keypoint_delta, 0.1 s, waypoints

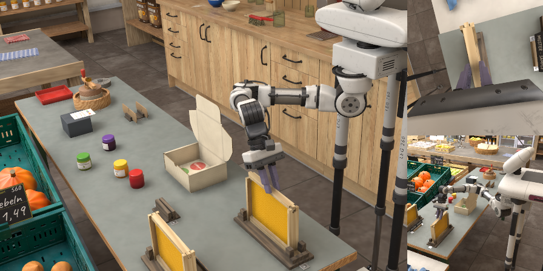R 140 798 1234, 21 91 -36, -87 0 -50, 19. Base. Camera 988, -3 45 89, 100 7 0

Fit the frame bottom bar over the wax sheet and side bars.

R501504500484498488517498507 B500500500
